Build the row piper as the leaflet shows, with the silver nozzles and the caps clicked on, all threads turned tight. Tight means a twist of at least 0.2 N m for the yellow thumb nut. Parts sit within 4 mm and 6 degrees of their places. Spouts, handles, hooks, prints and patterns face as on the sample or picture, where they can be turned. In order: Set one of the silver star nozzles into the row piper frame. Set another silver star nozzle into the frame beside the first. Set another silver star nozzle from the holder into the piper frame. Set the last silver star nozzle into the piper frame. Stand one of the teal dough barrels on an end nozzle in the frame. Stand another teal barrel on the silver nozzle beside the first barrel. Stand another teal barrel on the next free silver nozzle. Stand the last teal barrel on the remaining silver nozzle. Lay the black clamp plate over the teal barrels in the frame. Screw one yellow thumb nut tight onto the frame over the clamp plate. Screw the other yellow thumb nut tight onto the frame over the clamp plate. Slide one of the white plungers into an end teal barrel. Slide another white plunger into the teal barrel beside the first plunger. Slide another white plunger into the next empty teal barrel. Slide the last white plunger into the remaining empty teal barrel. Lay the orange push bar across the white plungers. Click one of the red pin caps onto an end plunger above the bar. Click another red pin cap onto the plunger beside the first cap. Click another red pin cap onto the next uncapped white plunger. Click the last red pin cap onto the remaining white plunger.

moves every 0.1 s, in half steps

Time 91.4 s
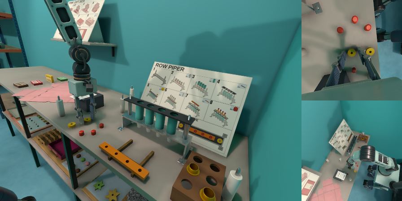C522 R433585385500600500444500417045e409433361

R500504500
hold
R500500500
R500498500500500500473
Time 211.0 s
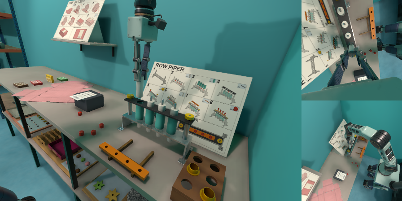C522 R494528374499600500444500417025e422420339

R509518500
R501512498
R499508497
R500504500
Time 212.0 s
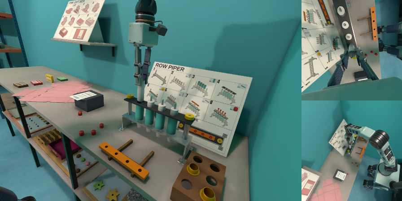C522 R494532374500600500444500417025e423421341

R503524499
R500526500
R500538500
R500554500
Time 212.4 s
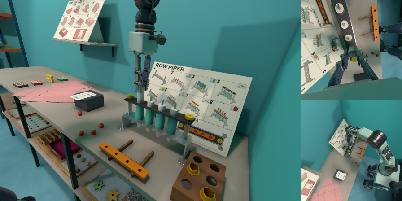C522 R494539374500600500444500417025e425423343

R502560501
R500556500
R500540500
R500524500
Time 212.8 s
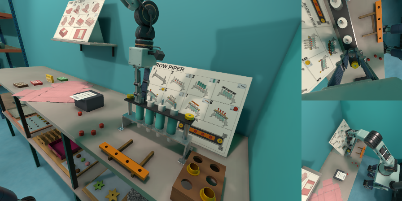C522 R494549374500600500444500417025e429427347

R500514500
hold
R500514500
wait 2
R500508500
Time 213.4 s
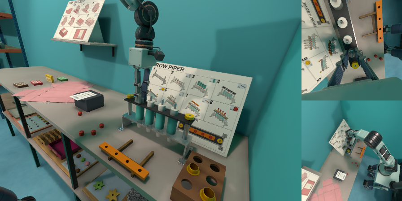C522 R494549374500600500444500417025e429428347

R500504500500500500512
R500502500
R500500500
hold
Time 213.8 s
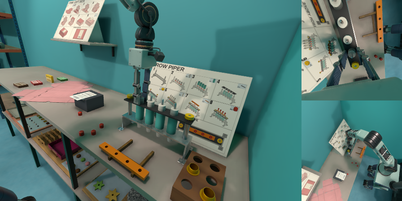C522 R494550374500600500444500417038e429428347

R500496500
R500480500
R500460500500500500503
R499442497
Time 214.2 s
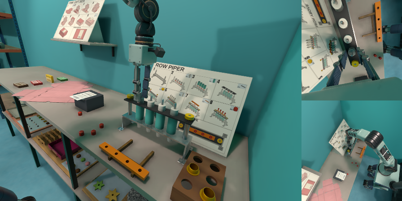C522 R494545374500600500444500417040e427426345

R498436495
R494450477e478478477
R489476453
R483512430
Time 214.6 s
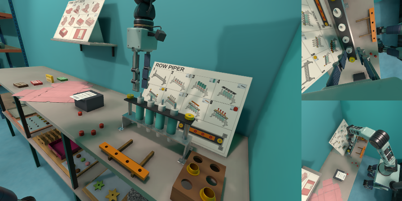C522 R493535369500600500444500417041e423421339

R480538412500502500500
R479554409
R478560411
R479566416497502501500
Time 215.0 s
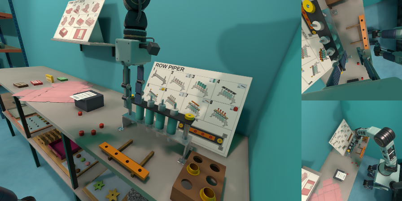C522 R488545350500600501444501417041e424418333

R480572419
R483580427
R485584440
R489578458
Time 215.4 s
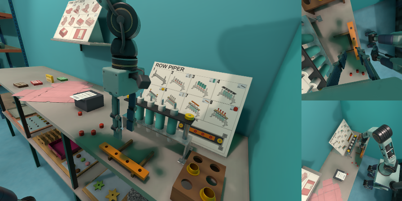C522 R484563334500600500443500418041e433421332

R494564474
R498544487500502500500
R500528496
R501516498
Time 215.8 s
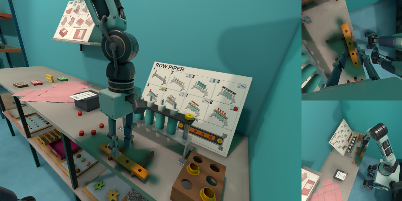C522 R483574330499600500442500418041e441426333

R500508500
hold
hold
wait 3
R502514501
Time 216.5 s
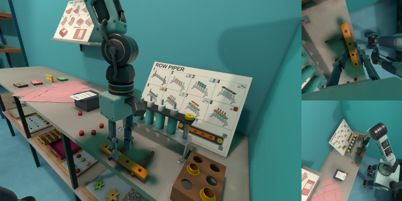C522 R483575330500600500442500418041e442427333

R503528499
R501532498
R500526500
R499518502
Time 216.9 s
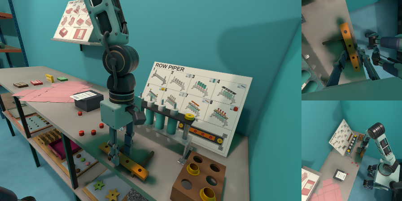C522 R484581330499600500442500418041e447430334

R500514500
R500508500
R500504500
hold
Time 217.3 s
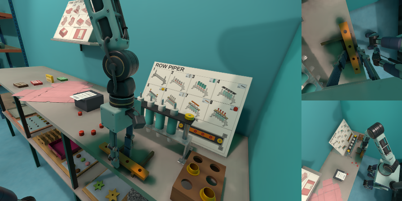C522 R484583330500600500442500418041e449432334

hold
R500500500500500500473
hold
hold
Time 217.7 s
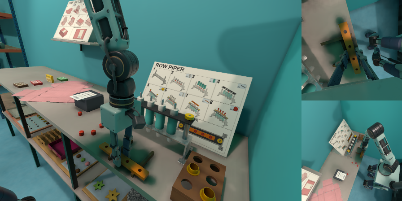C522 R484583330500600500442500418025e449432334

hold
hold
hold
R500496500
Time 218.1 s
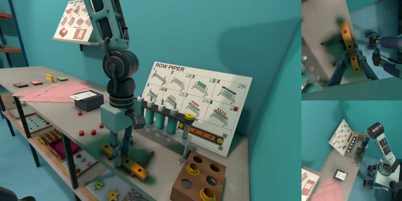C522 R484583330500600500442500418024e449432334

R503480504
R506460510
R517440523
R527424538500498500500
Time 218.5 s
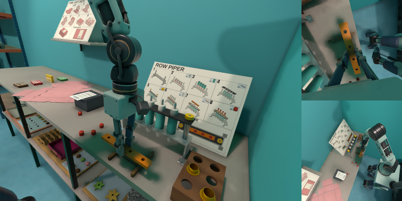C522 R486572334500600500442500418024e443428334

R536414547
R540416551498498499500
R543416555
R543416555500498500500
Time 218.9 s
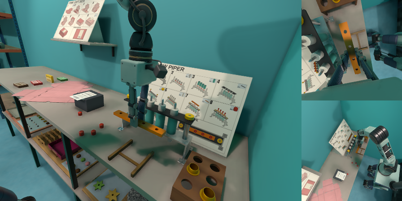C522 R495554345500600500444500417024e432423337

R543416555
R540422551
R534434546
R527454535
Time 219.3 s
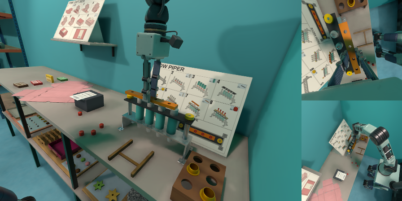C522 R503539354500600500444500417024e430422337

R520476522
R511494513
R505504507
hold
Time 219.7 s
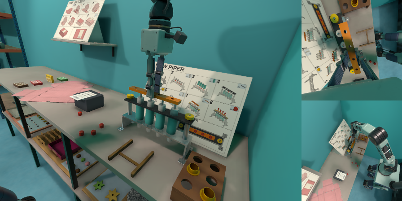C522 R506536358500600500444500417024e431423339

R500502500
hold
hold
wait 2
R508500511
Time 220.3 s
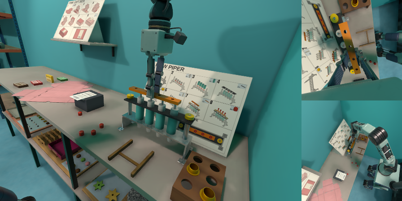C522 R505537358500600500444500417024e431423339

R515502522
R518506526
R515506522
R510506515
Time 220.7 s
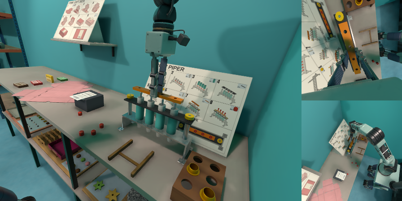C522 R509537363500600500444500417024e434426342

R507508508
hold
R500502500
hold
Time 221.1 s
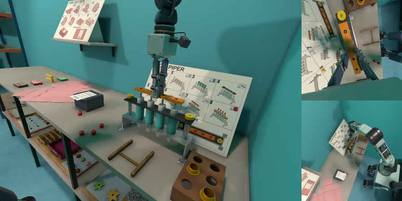C522 R510539364500600500444500417024e434427343

R500502500
hold
R500500500
hold
R500504500
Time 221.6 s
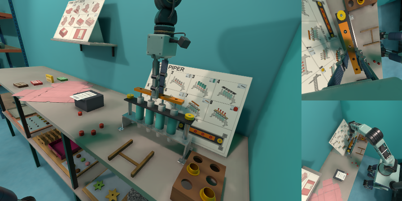C522 R510539364500600500444500417024e434427343

R500508500
R500512500
R500512500
R500512500
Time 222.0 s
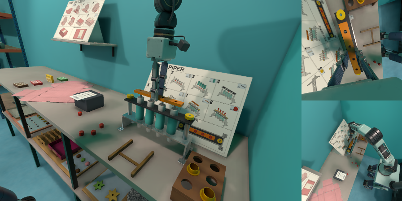C522 R510541364500600500444500417024e435428343

R500510500
R500510500
R500510500
R500512500
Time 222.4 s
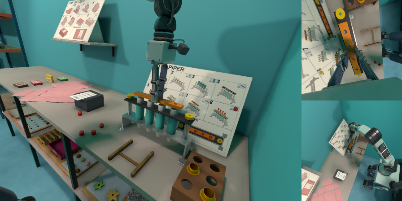C522 R510543364500600500444500417024e436429344

R500512500
R500512500
R500510500
R500500500
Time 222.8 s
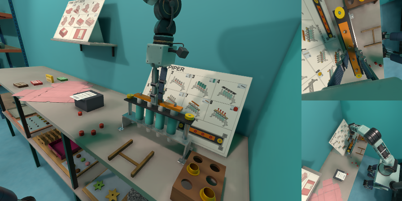C522 R510545364500600500444500417024e437430344

hold
hold
hold
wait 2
R501500498500500500512
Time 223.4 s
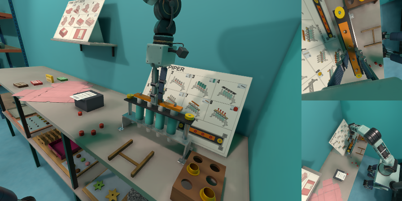C522 R510545364500600500444500417024e437430344

hold
hold
hold
hold
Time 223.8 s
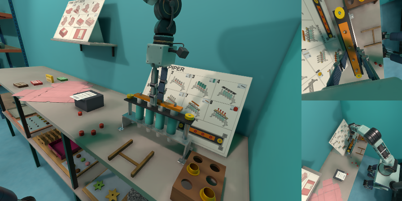C522 R510545364500600500444500417037e437430344

R500486500
R500470500
R487454502
R468446508
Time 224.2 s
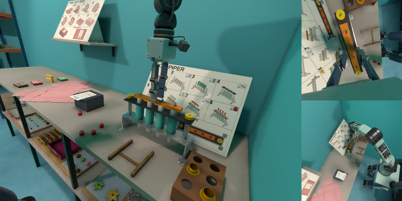C522 R509539364500600500444500417037e434427342

R441456513
R418480517500500500497
R404502521
R399516523
